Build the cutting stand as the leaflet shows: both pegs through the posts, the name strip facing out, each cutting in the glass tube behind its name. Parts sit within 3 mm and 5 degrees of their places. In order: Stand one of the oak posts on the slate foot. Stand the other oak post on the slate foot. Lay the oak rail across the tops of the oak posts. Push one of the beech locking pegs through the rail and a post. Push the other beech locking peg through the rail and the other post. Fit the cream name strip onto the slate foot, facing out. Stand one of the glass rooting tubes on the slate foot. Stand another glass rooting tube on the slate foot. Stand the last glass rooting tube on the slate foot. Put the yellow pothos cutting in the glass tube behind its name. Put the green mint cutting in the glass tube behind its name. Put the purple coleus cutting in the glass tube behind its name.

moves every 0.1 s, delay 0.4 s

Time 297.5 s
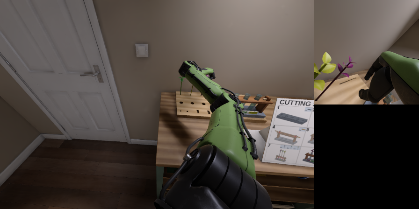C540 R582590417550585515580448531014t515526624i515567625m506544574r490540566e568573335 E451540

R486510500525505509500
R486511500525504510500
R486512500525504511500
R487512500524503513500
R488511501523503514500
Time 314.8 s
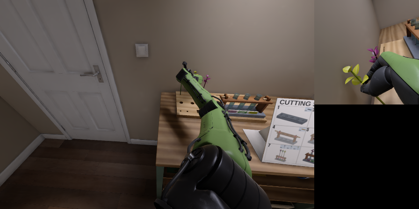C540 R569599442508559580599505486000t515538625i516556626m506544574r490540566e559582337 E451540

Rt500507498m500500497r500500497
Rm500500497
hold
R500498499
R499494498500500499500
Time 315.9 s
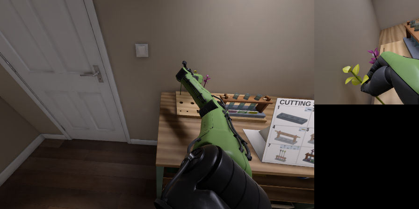C540 R569597442509559580599504486000t515539625i516555626m506544568r490541561e559581337 E451540

hold
hold
hold
R497494498501500500500
R494486496502500499500
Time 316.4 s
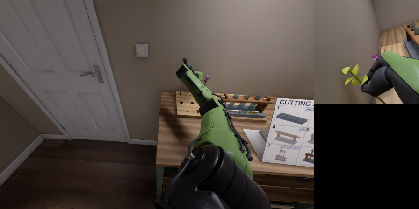C540 R569594442509559580599504486000t515538625i516555626m506544568r490541561e559580338 E451540

R491476494502499498500
R488468492502498497500
R484458489504497496500
R481452486505496495500
R479449484506495495500
R478448484508495496500
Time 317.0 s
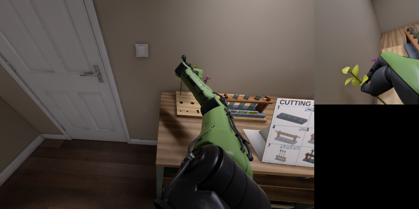C540 R565584440510556582599501487000t515538625i516555626m506544568r490541561e561578338 E451540

R477450486510493497500
R476455488511492498500
R474466493511491500500
R474477499511490501500
R479487503508491502500
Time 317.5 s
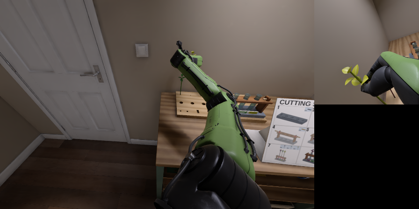C540 R552555432505542590600494498000t515538625i516555626m506544568r490541561e565570337 E451540

R485494503505493501500
R491498502503496501500
hold
hold
R500500500
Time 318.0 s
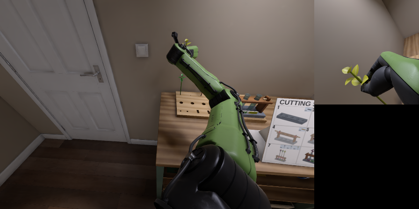C540 R542546431491530595599495511000t515538625i516555626m506544568r490541561e566569337 E451540

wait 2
B500500497
B500500488
B500500473
R502499500 B500500458
B500500446
R502499499500500500500 B500500437
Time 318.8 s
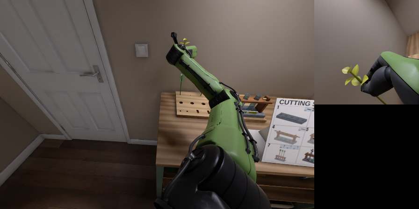C540 R541546432490528595599495512000t515538625i516555626m506544568r490541561e567569337 E451540

B500500430
B500500426
R501500500 B500500424
R501500500500500500500 B500500426
B500500430
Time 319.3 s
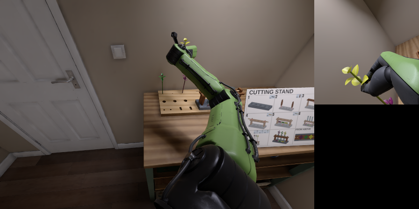C540 R542546432490528595599495511000t515538625i516555626m506544568r490541561e566569337 E451540

B500500437
B500500447
R498500499 B500500460
B500500473
B500500488
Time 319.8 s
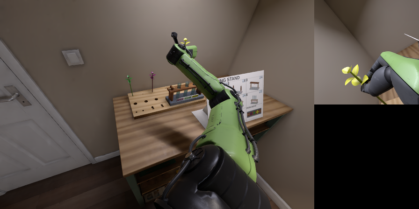C540 R542546432490529595599495511000t515538625i516555626m506544568r490541561e566569337 E451540

R498500500
hold
Rt502506499
R500499499
R500499499500500500500
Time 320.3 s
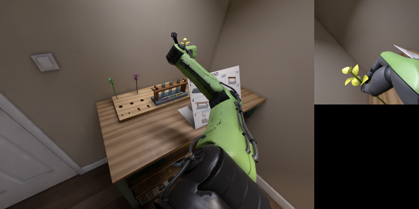C540 R541546432490529595599495512000t515538625i516555626m506544568r490541561e566569337 E451540

hold
hold
hold
R499506501499500501500
R499514503497500502500
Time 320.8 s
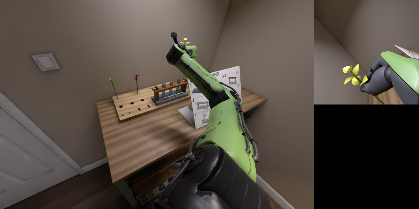C540 R541546432490529595599495512000t516538625i516554626m506544568r490541561e566569337 E451540

R497522506495501503500
R497526507494501503500
R496524505495500502500
R497517503496500502500
R499508501
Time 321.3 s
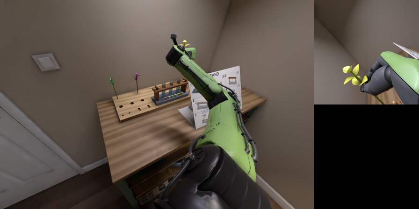C540 R541551433490532594599499511000t516538625i516554626m506544568r490541561e564572338 E451540

Rt500507498
hold
R500500500
R500501500
R500505500499500500500
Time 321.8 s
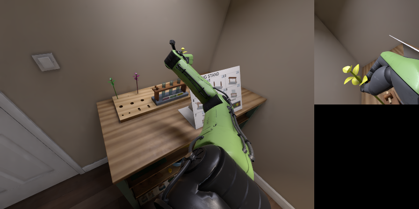C540 R540559435489537592599502511000t515538625i516554626m506544568r490541561e562575338 E451540

R500511500499501500500
R500519500
R500526500
R500529500
R500529500
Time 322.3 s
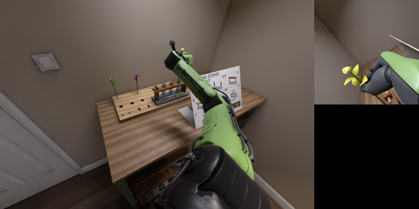C540 R540561435489538592599502510000t515538625i516554626m506544568r490541561e562576338 E451540

R499529500500499500500
R499530500500498500500
R500530500500498500500
R500528500500498500500
R499522500499497500500
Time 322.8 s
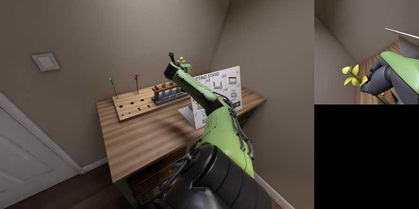C540 R540578435489538592599502511000t515538625i516554626m506544568r490541561e565579335 E451540

R499515500
R499511500500498500500
R499508500
R500504500
hold
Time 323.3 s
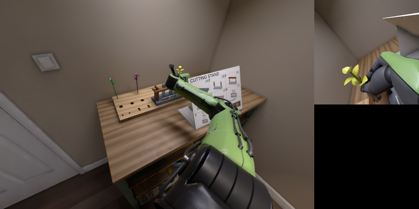C540 R540589435486538591599502515000t515538625i516554626m506544568r490541561e568581332 E451540

hold
hold
Rt501505499i501495499
Rt500502500i500498500
Rt500499500i500501500
Rt500498500i500502500
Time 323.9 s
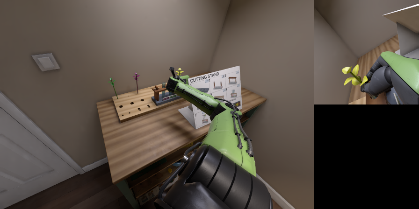C540 R540591435484538591599502516000t515538625i516554626m506544568r490541561e569581332 E451540

Rt500497499i500503499
Rt500497500i499506500
Ri499505499
Rt500499500i499503500m500500502r500500502
Rt501499499i500502499m500499503r500499503
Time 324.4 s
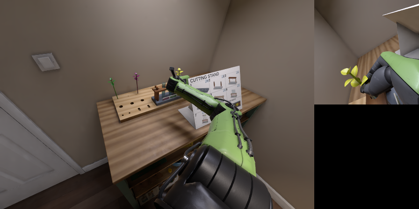C540 R540591435484538591599502516000t515535625i516555627m506544568r490541561e569581332 E451540

Rt500494499i499507500m500499504r500499504
Rr500499503
Rt500495500m500500502
Ri500502500m500501502r500500501
Rr500500501
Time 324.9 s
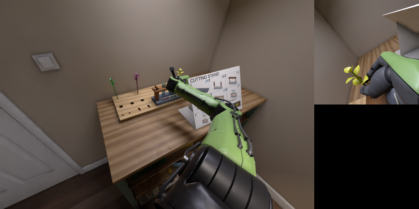C540 R540591435484538591599502516004t515533625i516560625m507543571r490541564e569581332 E451540

hold
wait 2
R501500493501501499500
R502500486502502498500
R503500479503504498500
R501499476503504497500t500499500i500501500
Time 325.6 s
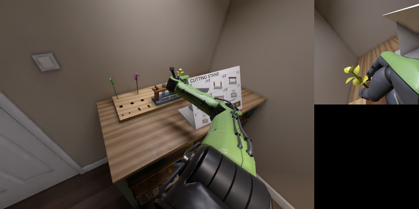C540 R540591435484538591599502516012t515527625i515566626m507544574r490540566e569581332 E451540

R495498475502503497500
R486496475500500497500i500501500
R470491478498494498500
R456485483496488499500
R446484490495483501500
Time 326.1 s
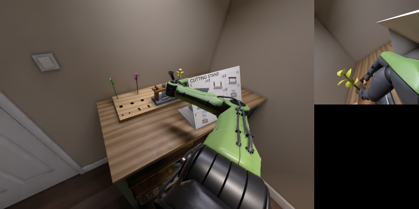C540 R540591424491534594599497511013t515527625i515566626m507544574r490540566e574575330 E451540

R440485498496479502500
R438488504498476503500
R438492506500476503500
R437498507501476503500
R436503507502477502500
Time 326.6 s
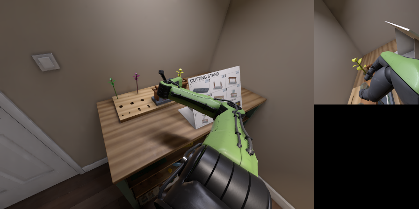C540 R513584417466540585592499538014t515527625i515567626m507544574r490540566e568583331 E451540

R436509506503478501500
R437514504503479501500
R438519502503481500500
R439523500503483499500
R440526499502484498500
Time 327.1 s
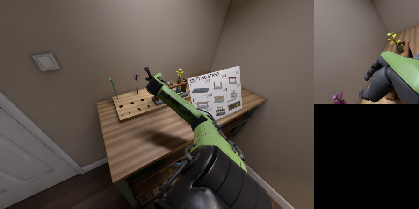C540 R482584419435538566572501569014t515527625i515567626m507544574r490540566e547600332 E451540

R442527499501487498500
R450525500500490499500
R458522500499493499500
R470516501498495499500
R480510501
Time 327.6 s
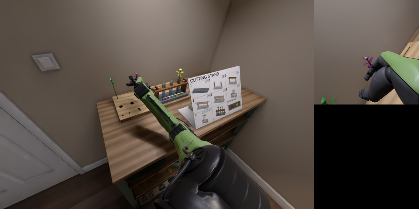C540 R449595419419537546548497588014t515527625i515567626m507544574r490540566e522611327 E451540

R491505501499499500500
hold
hold
hold
hold
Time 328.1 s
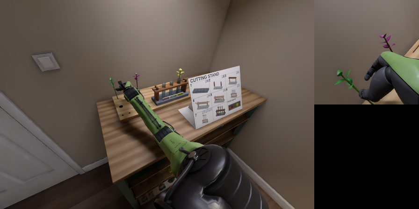C540 R434601420416539538541498591014t515527625i515567626m507544574r490540566e510611326 E451540

R500501500
hold
R500501500
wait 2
R500500500
hold
R498500503500500499500
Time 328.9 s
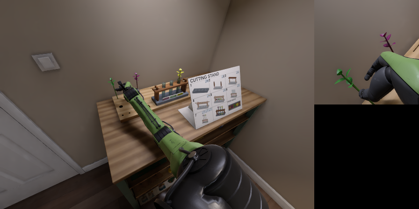C540 R434602420416539538541498591014t515527625i515567626m507544574r490540566e510611326 E451540

R495501506
R491501506499499499500
R488500506
R487499506
R487499506500499500500
R489500505500499500500
R491500504
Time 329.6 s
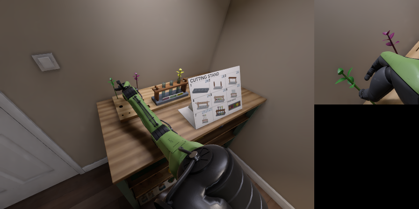C540 R431603422416540537540498592014t515527625i515567626m507544574r490540566e505608327 E451540

R494499502
R498500500500500500500
hold
Rt500505500i500495500
Rt500506500
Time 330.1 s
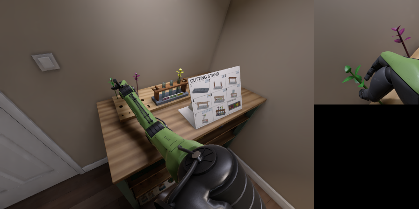C540 R426602425416540535538499592014t515527625i515567626m507544574r490540566e500605328 E451540

Rt500506500i500494500
Rt500505500i500494500
Rt500505500i501494500
Rt500505500i501494500
Rt500505500i501494500
Rt500505500i501494500
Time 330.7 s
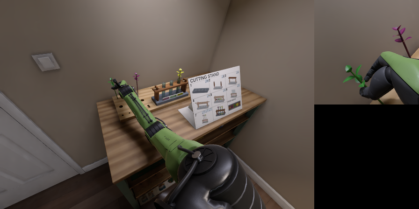C540 R426602424416540535538499592005t515532625i515561626m507544574r490540566e500605328 E451540

Rt500502499i500497499
Rt501505498i501494498m500500498r500500498
Ri500496498m500500497r500500497
Ri500498499m500500497
Ri500499499m500500497r500500497
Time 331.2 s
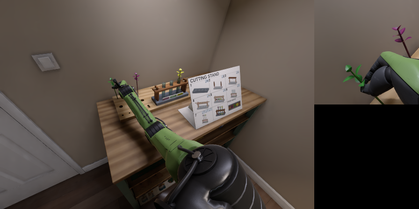C540 R426602424416540535538499592000t515537625i516555627m507544574r490540566e500605328 E451540

hold
hold
R500494500
R500489500i500499499m500500499r500501499
R500485500
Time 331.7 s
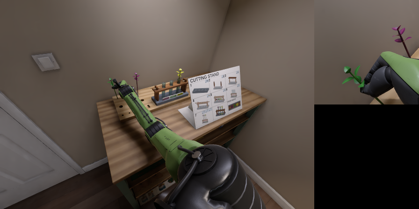C540 R426602424416540535538499592000t515536625i517552626m507544570r490540562e500605328 E451540

R499486500
R499486500500500500500
R499488500
R499493500
R500497500500500500500
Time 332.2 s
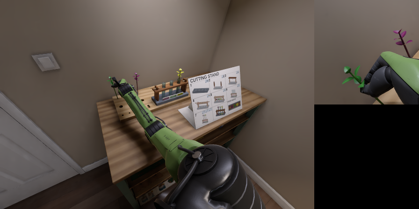C540 R426598425416540536539499592000t515536625i517552626m507544569r490541561e499604329 E451540

hold
R500500500
R501500500
R507496501499502501500
R515491503499504501500
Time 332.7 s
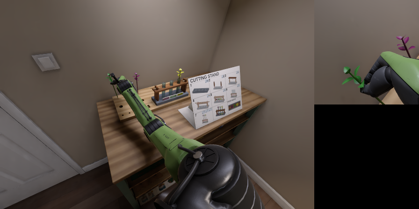C540 R425594425416540536539499592000t515536625i517552626m507544569r490541561e499602329 E451540

R526486504498506501500
R537483505497508500500
R548479505496511500500
R555475505496513500500
R558473506496515500500
R558473506496516500500
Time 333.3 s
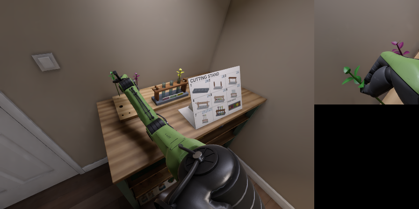C540 R434590426418540541545501589000t515536625i517552626m507544569r490541561e505602332 E451540

R558472506498516501500
R559472506499516502500
R560472505500517503500
R559473503501517503500
R560476501503517502500
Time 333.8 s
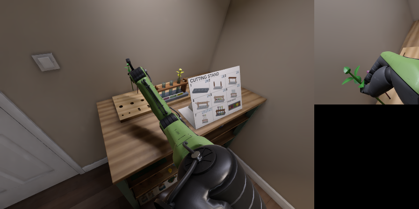C540 R463577429431543558566507575000t515536625i517552626m507544569r490541561e521597338 E451540

R561479499504517500500
R561481496504517499500
R559483494503517499500
R552487492502517498500
R543491492502514498500
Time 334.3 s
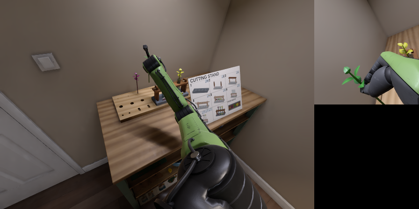C540 R495563432449538577585509551000t515536625i517552626m507544569r490541561e541588341 E451540

R531494493501511498500
R521496495500508499500
R510499497
R503500499
hold
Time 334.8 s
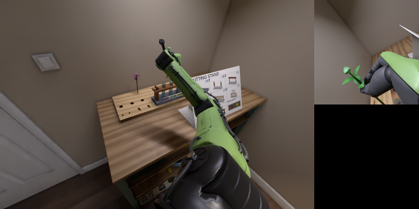C540 R523556429474535590597504526000t515536625i517552626m507544569r490541561e557579339 E451540

hold
R500502500500500500500
R500507500e501506500
R500510500e500511500
R500509500e500511500
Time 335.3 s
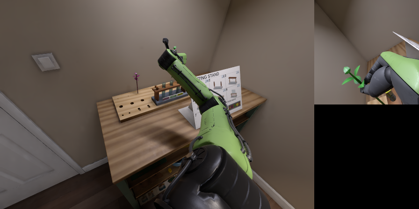C540 R527555428479535591598504521000t515536625i517552626m507544569r490541561e559578339 E451540

hold
hold
hold
hold
hold
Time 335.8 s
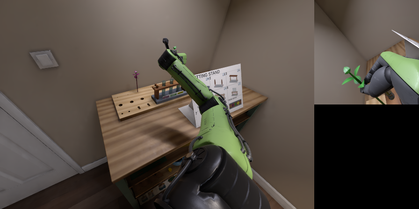C540 R527555428479535591598504521000t515536625i517552626m507544569r490541561e559578339 E451540

R499505499
R499511498499501500500
R499519499
R499526500
R500529500
R500530500
